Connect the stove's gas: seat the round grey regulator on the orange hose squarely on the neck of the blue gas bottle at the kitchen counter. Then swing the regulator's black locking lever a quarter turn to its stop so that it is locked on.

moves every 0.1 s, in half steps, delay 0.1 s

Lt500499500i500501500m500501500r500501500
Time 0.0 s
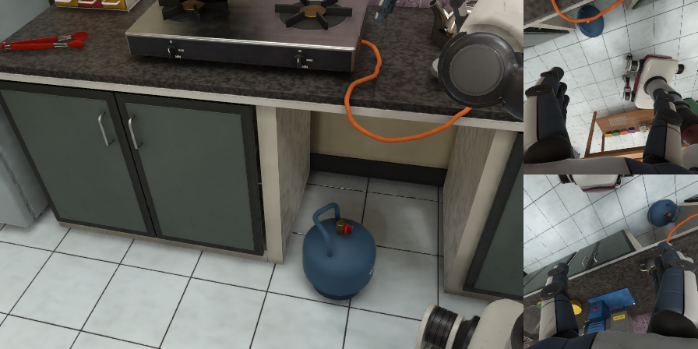C542 R659603447500600500418500558126t500425645i523574647m500574647r477574647e688521377 L569604468500600500582500442126t500576645i523426647m500426647r477426647e601507407

L503502504t500491500i500509500m500509500r500509500
L506508510t500488500i500512500m500512500r500512500
L513516521503500499500t500489500i500511500m500511500r500511500
L523524533505500498500t500491500i500511500m500511500r500511500
L534534546505500498500t500493500i500511500m500511500r500511500
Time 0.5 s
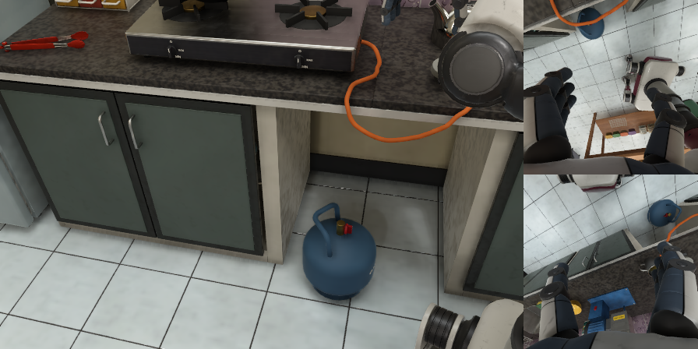C542 R659603447500600500418500558126t500425645i523574647m500574647r477574647e688521377 L571607473500600502582501442106t500563645i523440647m500440647r477440647e601508410

L541544559508500498500t500494500i500511500m500511500r500511500
L546550566508500498500t500494500i500510500m500510500r500510500
L547552567511500497500t500493499i500504500m500504500r500504500
L548552570511502497500t500492499i500503500m500503500r500503500
L548552570511502497500t500498500i500500499m500501500r500501500
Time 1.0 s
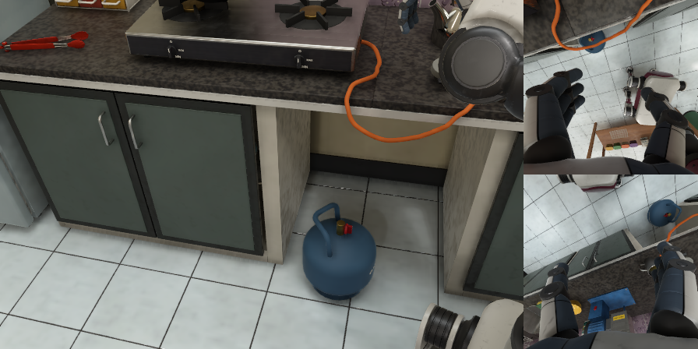C542 R659603447500600500418500558126t500425645i523574647m500574647r477574647e688521377 L583620490502600509581503442085t500554645i523451647m500451647r477451647e604514425

L548554570511500497500t500495501i500506500m500506500r500506500
L548554570511500497500t500498500i500501500m500501500r500501500
L548552570509500496500t500493500i500503500m500503500r500503500e516542554
L548552570509500496500t500484499i500507500m500506500r500506500
L548552570511502497500t500498500i500499500m500499500r500499500
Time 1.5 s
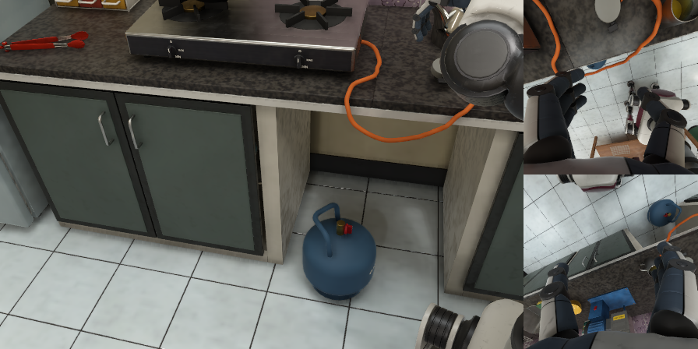C542 R659603447500600500418500558126t500425645i523574647m500574647r477574647e688521377 L595633507504599515582505442077t500549646i523455647m500455647r477455647e607522438

L548552570511502497500
L547552567511500497500t500506500
L547550567511500497500
L541544562511500497500
L534538551508500498500
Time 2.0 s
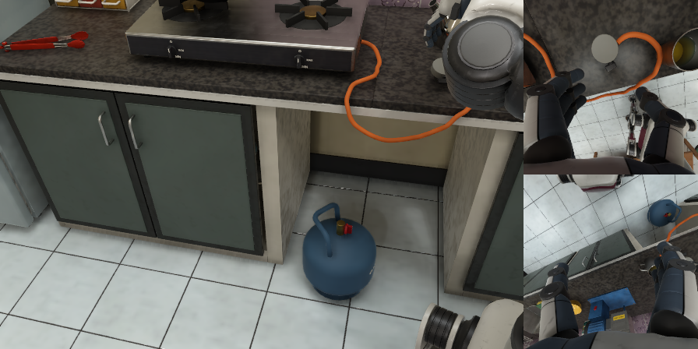C542 R659603447500600500418500558126t500425645i523574647m500574647r477574647e688521377 L608647525507597523581508442076t500548645i523454647m500454647r477454647e611537451

L525528537505500498500
L516516525
L508508514503500499500
L504504505503500499500
L502500501
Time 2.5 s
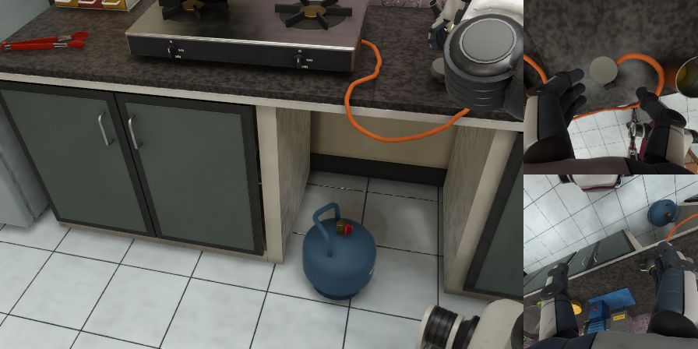C542 R659603447500600500418500558126t500425645i523574647m500574647r477574647e688521377 L613652532507596526581509443077t500548645i523454647m500454647r477454647e613545456

hold
hold
L499504502499500502500
L499510506497500505500
L501520514493500512500
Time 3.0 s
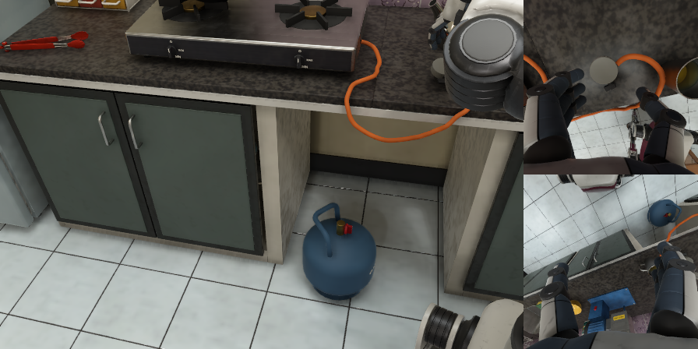C542 R659603447500600500418500558126t500425645i523574647m500574647r477574647e688521377 L613653533507596526581510443077t500548645i523454647m500454647r477454647e613546456

L502534522490500518500
L503542524489500519500
L501544523490500518500
L499542518492502514500
L498540512497502510500
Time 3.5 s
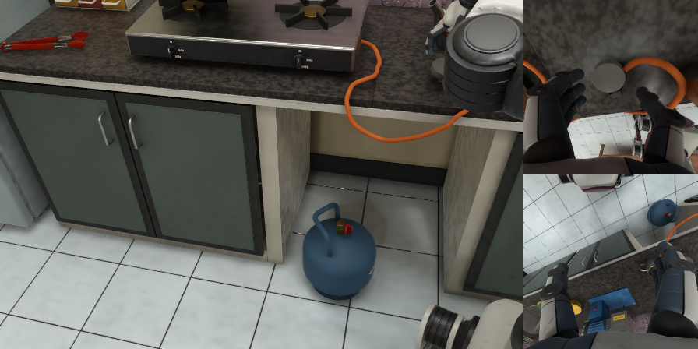C542 R659603447500600500418500558126t500425645i523574647m500574647r477574647e688521377 L612664538491598517579517441077t500548645i523454647m500454647r477454647e619565460

L497538510500500504500
L498538508
L496532507500500500500
L497524505
L499514502
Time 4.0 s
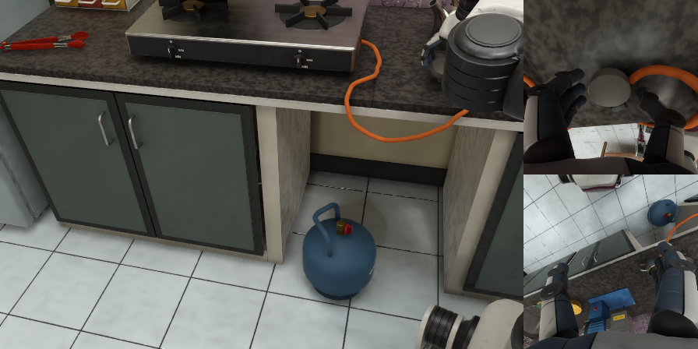C542 R659603447500600500418500558126t500425645i523574647m500574647r477574647e688521377 L611672540489598516578519441077t500548645i523454647m500454647r477454647e618573463

L500506500
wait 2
Lt500499500i500501500
Lt500495500i500505500m500504500r500504500
hold
Li500505500m500504500r500504500
Li500505500m500505500r500505500
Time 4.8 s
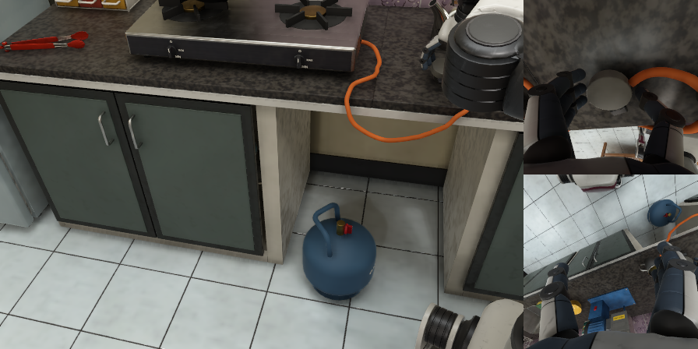C542 R659603447500600500418500558126t500425645i523574647m500574647r477574647e688521377 L611673540489598516578519441072t500546645i523457647m500456647r477456647e618574463

Lt500497500i500505500m500505500r500505500
Lt500496500i500505500m500505500r500505500
Li500505500m500500499r500505500
Lt500495500i500505500m500499500r500505500
Lt500495500i500505500r500505500
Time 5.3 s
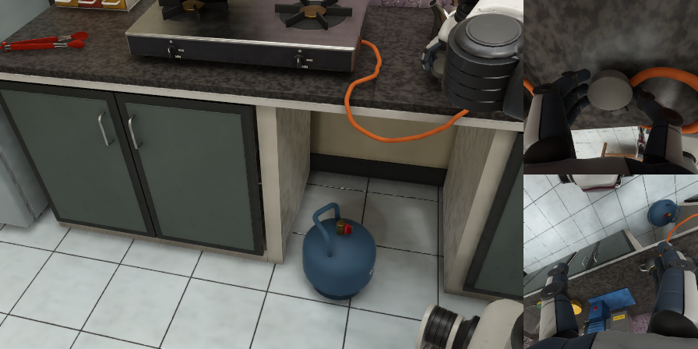C542 R659603447500600500418500558126t500425645i523574647m500574647r477574647e688521377 L611673540489598516578519441064t500542645i523463647m500460647r477462647e618574463

Lt500495500i500505500r500505500
Lt500495500i500505500r500505500
Lt500500499i500500499r500506500
Lr500506500
Lt500492498i500504499m500504499r500503499
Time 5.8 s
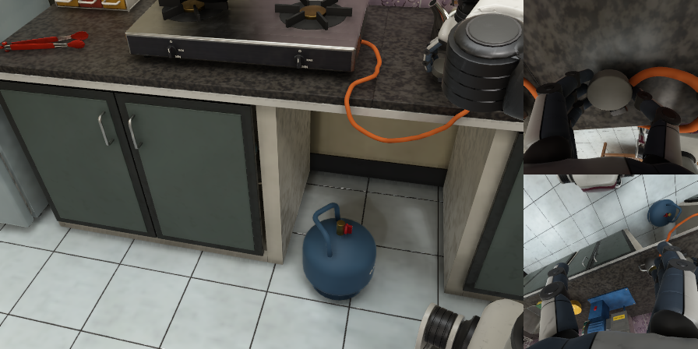C542 R659603447500600500418500558126t500425645i523574647m500574647r477574647e688521377 L611673540489598516578519441062t500538646i523467647m500459647r477468647e618574463

Lt500479496i500510499m500510499r500508498
Lt500469491i500515497m500515498r500513496
Lt500469491i500516497m500515498r500515496
Li500517497m500516498r500516496
Li500518496
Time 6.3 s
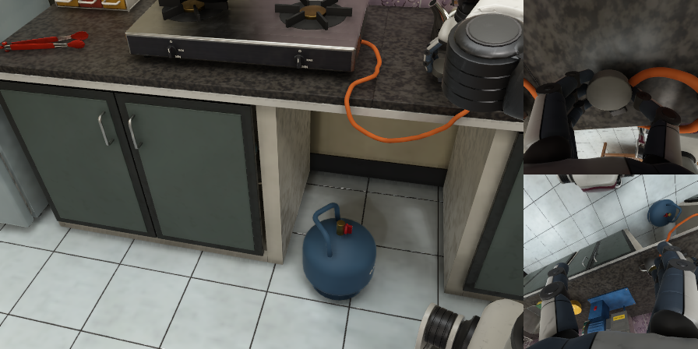C542 R659603447500600500418500558126t500425645i523574647m500574647r477574647e688521377 L611673540489598516578519441057t500535645i523468646m500460646r477469647e618574463

hold
hold
L500492500500502500500
L500484500500508500500
L499470497497518501500e500476496
L498456495496528500500e497462494
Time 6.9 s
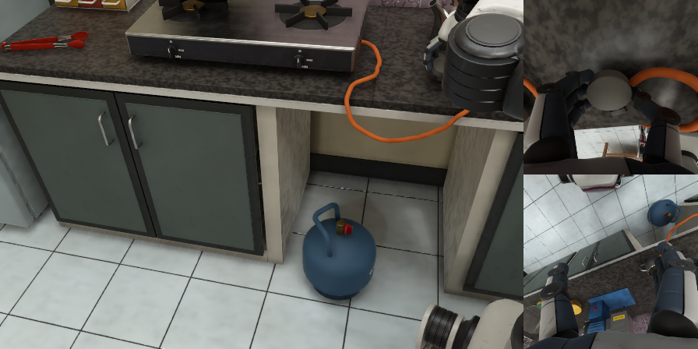C542 R659603447500600500418500558126t500425645i523574647m500574647r477574647e688521377 L611671540490598517576519437057t500535645i523468646m500461646r477469647e618571463

L496446491496534500500
L492446489496536500500
L491454484496536500500
L489460478494536499500
L488466475494536499500
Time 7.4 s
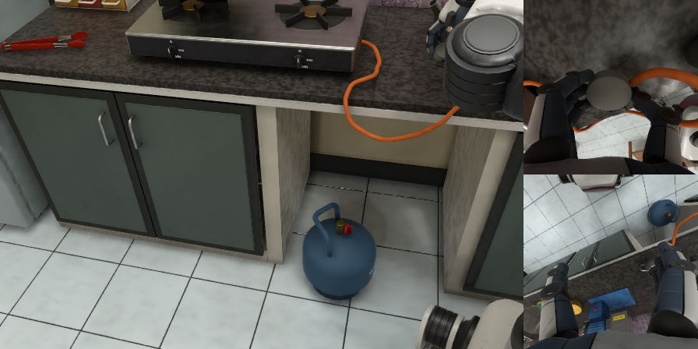C542 R659603447500600500418500558126t500425645i523574647m500574647r477574647e688521377 L610660538494599516555517418057t500535645i523468646m500461646r477470647e616560461

L485470473496538500500
L483476468496538500500
L480480462495538502500
L477486458495536502500
L478492453494536499500
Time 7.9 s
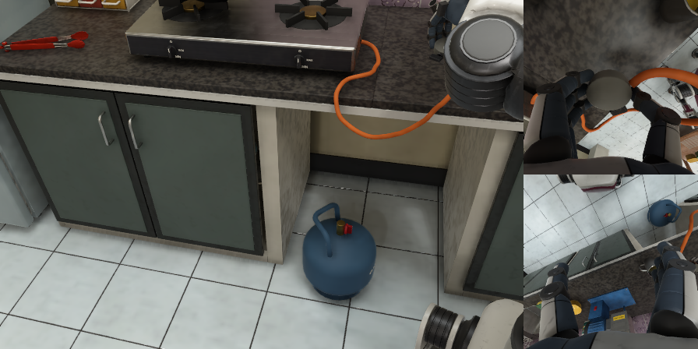C542 R659603447500600500418500558126t500425645i523574647m500574647r477574647e688521377 L606653530500599513525513404057t500535645i523468646m500461646r477470647e609546459

L476496453494538499500
L475500450496538500500
L474502447495538502500
L473502446495538502500
L473502446496538500500
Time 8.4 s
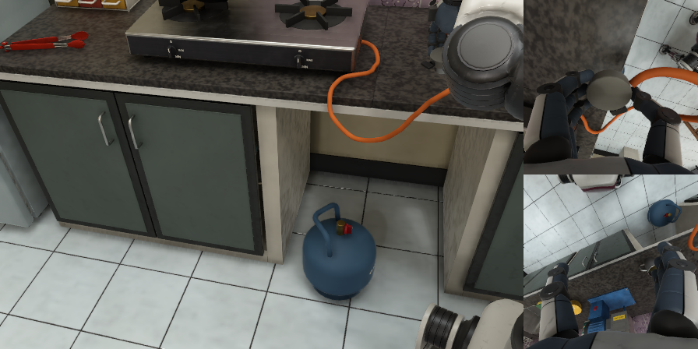C542 R659603447500600500418500558126t500425645i523574647m500574647r477574647e688521377 L600652516504600508491509401057t500535645i523468646m500461646r477470647e599536457

L472502448496538500500
L474502447495538502500e469480494
L474502447495538502500e469482494
L473502449496538500500e466484495
L472502448496538500500e464484494
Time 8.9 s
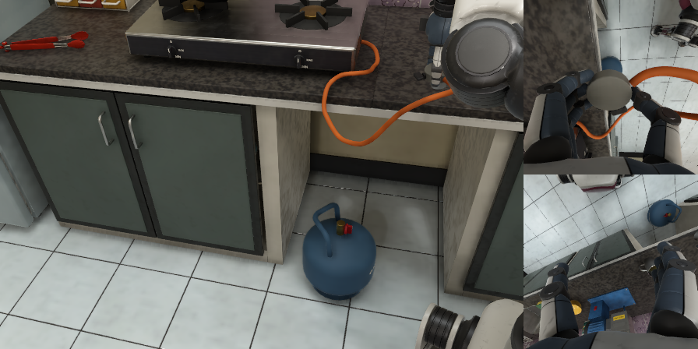C542 R659603447500600500418500558126t500425645i523574647m500574647r477574647e688521377 L593653500506600502455504411057t500535645i523468646m500461646r477470647e586528456

L472502448496538500500
L474502447495538502500
L475502450495538502500
L474502452496536500500
L478502461497530501500
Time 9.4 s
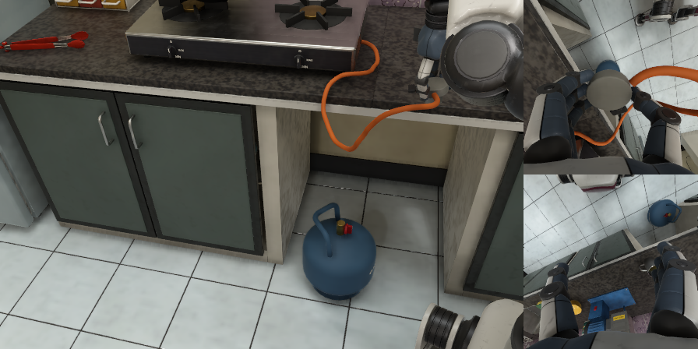C542 R659603447500600500418500558126t500425645i523574647m500574647r477574647e688521377 L587654487506600496431501428057t500535645i523468646m500461646r477470647e578525454

L483502472497522501500
L493500484497514501500
L496500495
hold
hold
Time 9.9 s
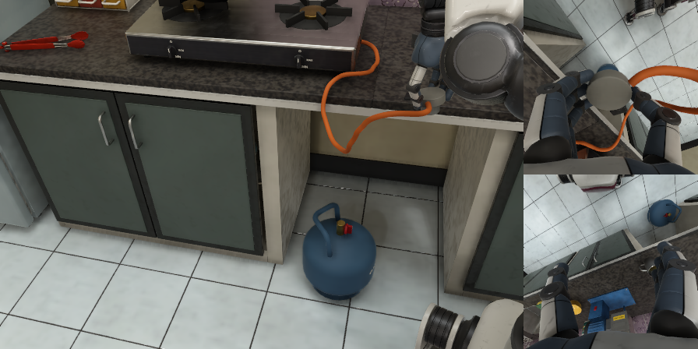C542 R659603447500600500418500558126t500425645i523574647m500574647r477574647e688521377 L583655480506600492420500440057t500535645i523468646m500461646r477470647e574524454

L501500503502502501500
L499504502502508501500
L496512503501514498500
L494526503501522498500
L493538505501530498500
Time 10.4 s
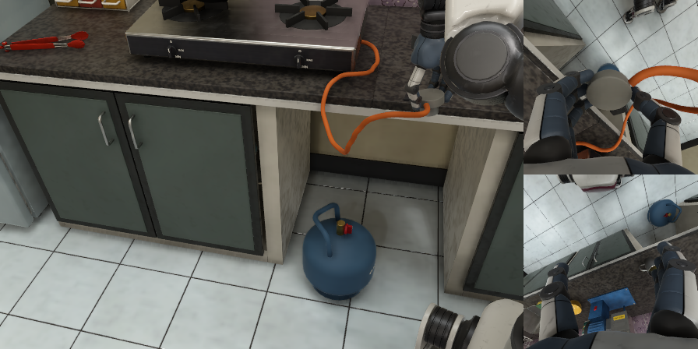C542 R659603447500600500418500558126t500425645i523574647m500574647r477574647e688521377 L583657481506600492417501445057t500535645i523468646m500461646r477470647e573526456

L493542505501536498500
L492544507500538496500
L490544506500538496500
L490544506502538496500
L493546505502538496500
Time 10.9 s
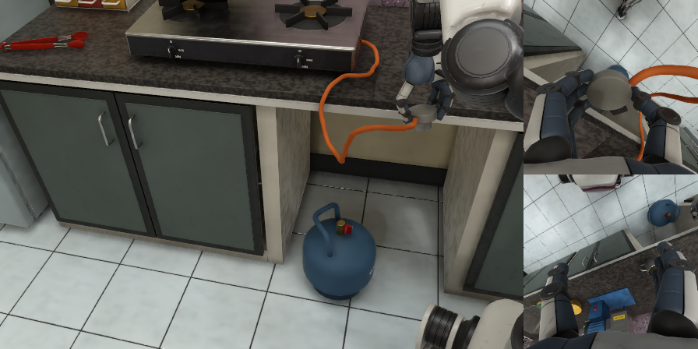C542 R659603447500600500418500558126t500425645i523574647m500574647r477574647e688521377 L581668482506599490405503469057t500535645i523468646m500461646r477470647e569535463

L492546507502538496500
L489548508502538496500
L488550509504540497500
L488552509504540497500
L490552510504540497500
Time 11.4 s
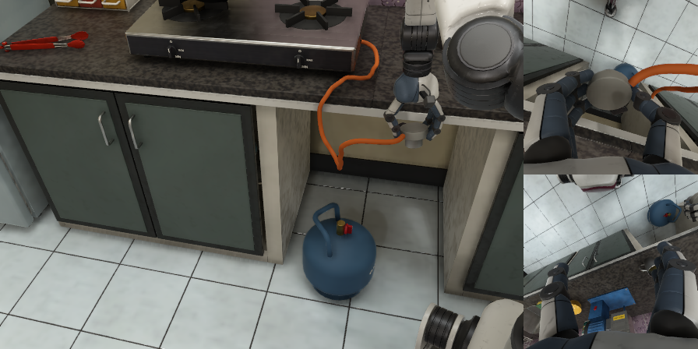C542 R659603447500600500418500558126t500425645i523574647m500574647r477574647e688521377 L578682483506599489400506505057t500535645i523468646m500461646r477470647e564549472

L489554512505540498500
L489556512505540498500
L488558514506540497500
L484560516508540498500
L485564519510540499500
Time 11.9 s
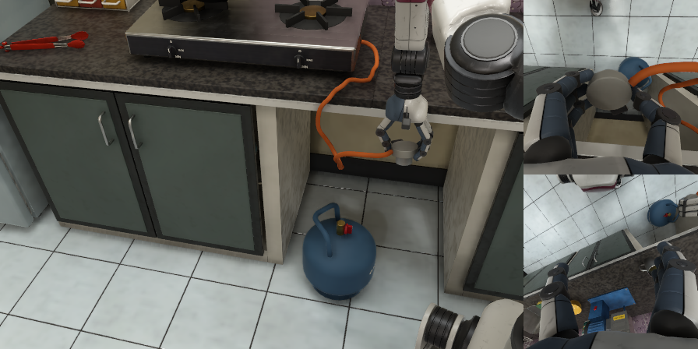C542 R659603447500600500418500558126t500425645i523574647m500574647r477574647e688521377 L575696485505599489406508533057t500535645i523467646m500461646r477470647e562561476

L485568519510540499500i500519495
L483572523510538499500
L479578525513538498500
L478582527517536498500
L479582530517534498500
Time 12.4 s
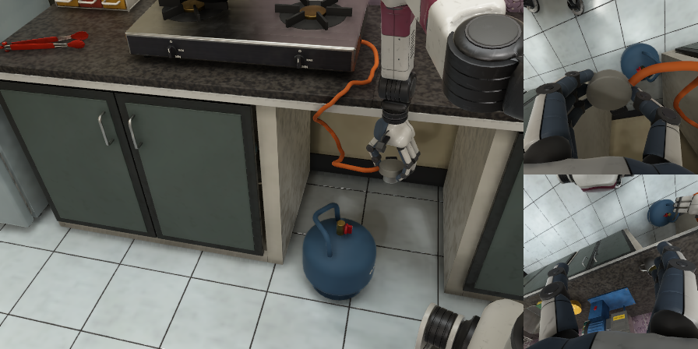C542 R659603447500600500418500558126t500425645i523574647m500574647r477574647e688521377 L571716490505600495422507562057t500535645i523468646m500461646r477470647e559580479

L483570527516530500500
L483558523513524501500
L490538515511516501500
L492522510508510502500
L497508505
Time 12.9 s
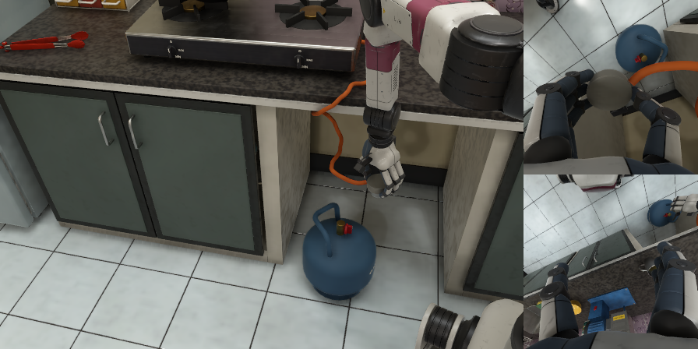C542 R659603447500600500418500558126t500425645i523574647m500574647r477574647e688521377 L566734496507600505437501578057t500536645i523468646m500461646r477470646e555599478

hold
hold
hold
R500504500 L500502500
R502514501e496508503 L498512499501504503500e518510508
R502528501499500502500e495518504 L498524499e521520512
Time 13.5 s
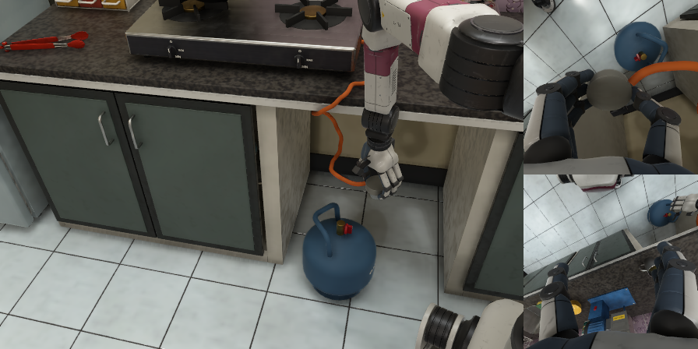C542 R659604447500600500418500558126t500425645i523574647m500574647r477574647e688521377 L566735497507600505437500578057t500536645i523468646m500461646r477470646e554599478

R501540503e498528508 L498536499e524530518
R501548503497500501500e503534511 L498546499502502505500e528540520
R504558502e503536515 L495556497e528550520
R502552501e507534513 L498550499501504503500e529544523
R502548501e510536510 L499544497500504504500e534538526
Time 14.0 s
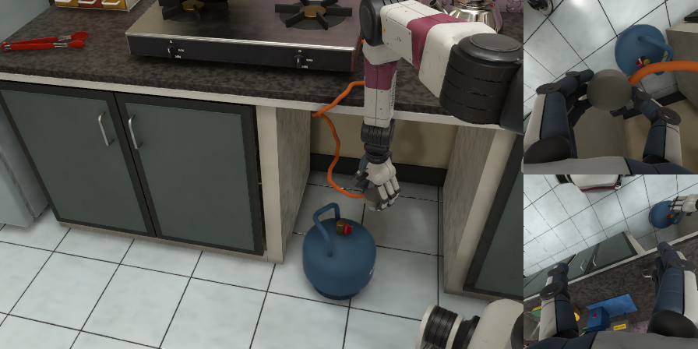C542 R659615448499600498418500558126t500425645i523574647m500574647r477574647e688528380 L565747496507600504437501578057t500536645i523468646m500461646r477470646e557610481

R502540501499500502500e513534509 L500536500e541532529
R502540501e512534511 L497538501e545534530
R500542500e512534511 L498540499e545538530
R500544500e522538514 L500542500e547542531
R499544497e540546519 L500542500e552542531
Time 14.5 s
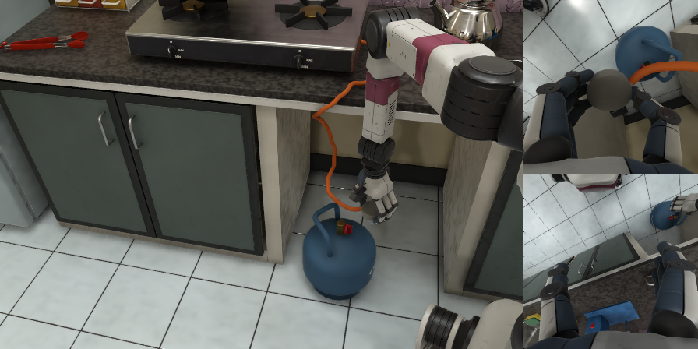C542 R660628448498600498419500558126t500425645i523574647m500574647r477574647e691538383 L564759495506600504438501578057t500536645i523468646m500461646r477470646e562621488

R501542498e554554525 L499540502e553542532
R500540500e562560529 L499536502e553542532
R500540500e566568534 L499538502e556544531
R499538497e565570536 L501538503e559546530
R499536497e560570536 L501534503e560546528
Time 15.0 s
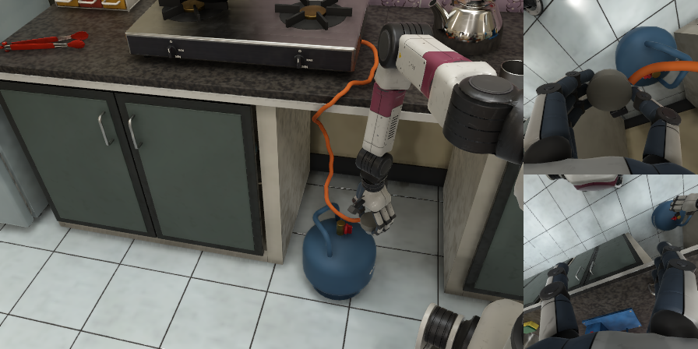C542 R659639448498600498418500558126t500425645i523574647m500574647r477574647e705552390 L564770495506600504438501578057t500536645i523468646m500461646r477470646e571633495

R499534497e554570534 L502532505e561546527
R499530497501500498500e550568534 L502530505502502501500e562548525
R499524497e541562529 L505524507504502502500e562542525
R496512498503500499500e528544520 L505512507504502502500e558530518
R497502496503500499500e511520509 L502500508e546518507
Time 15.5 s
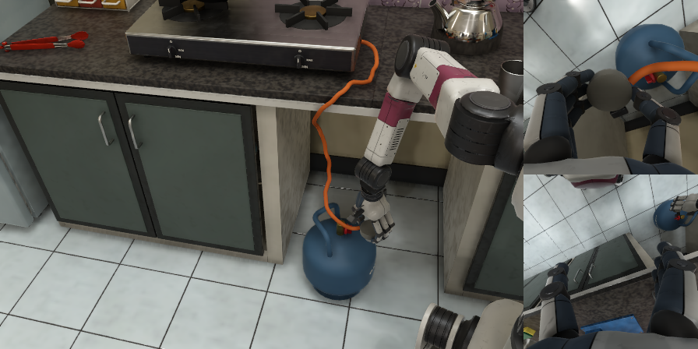C542 R659648448499600499419500558126t500425645i523574647m500574647r477574647e719570398 L565779496507600505438501578057t500536645i523468646m500461646r477470646e584645503

Re501504503 L502496505502504501500
L500498500501504503500
hold
hold
R500500500
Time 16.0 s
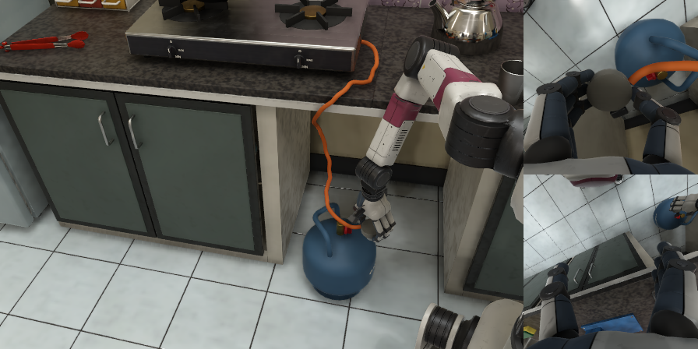C542 R659648447500600500419500558126t500425645i523574647m500574647r477574647e721573399 L566779497508599506438500578057t500536645i523468646m500461646r477470646e589647504

Le503502499
L498500499e477494501
Le453486502
Le445484500
Le445486497
